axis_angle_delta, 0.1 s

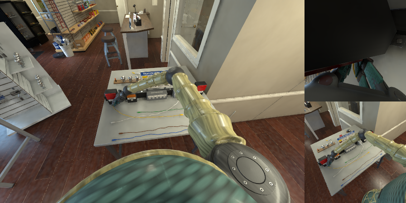R 919 17 50, 23 68 -70, -20 -67 -72, 11. Base. Camera 123 -34 843, 61 -29 -74, -43 -90 0

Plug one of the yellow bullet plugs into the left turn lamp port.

position: -0.2 -0.1 0.2; rotation: -0.39 0.92 0.02 0.6; gripper: 0.0
base: 0.0 0.0 0.0
